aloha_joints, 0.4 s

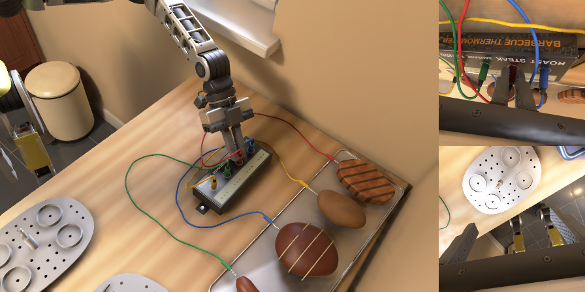R joints 105 -4 -88 63 -77 98 -112, 460 76 209, 0 0 -100, 0 -100 0, 110. L joints 55 84 -68 80 96 -35 -9, 510 562 57, 67 -1 -74, -1 100 -2, 10. Torso joints 385. Base. Camera 885 253 718, -50 34 -80, 49 87 6
[0.955, 1.474, -1.180, 1.388, 1.681, -0.614, -0.150, 0.09, 1.829, -0.072, -1.528, 1.098, -1.352, 1.708, -1.951, 1.00, 0.385, 0.000, 0.000, 0.000]

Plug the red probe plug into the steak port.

[0.958, 1.472, -1.178, 1.385, 1.678, -0.621, -0.150, 0.24, 1.829, -0.071, -1.528, 1.099, -1.352, 1.708, -1.951, 1.00, 0.385, 0.000, 0.000, 0.000]
